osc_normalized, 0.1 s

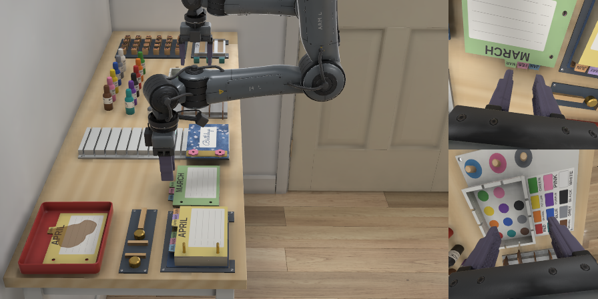R 289 -306 91, 0 4 -100, -100 0 0, 75. L 327 286 67, -3 0 -100, 0 100 0, 33. Base. Camera 184 1458 872, 1 -84 -54, -100 -1 1

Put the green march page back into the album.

[0.000, 0.000, 0.000, 0.000, 0.000, 0.000, -0.60, 0.005, -0.047, -0.046, -0.005, -0.013, 0.001, 0.30, 0.000, 0.000, 0.000]
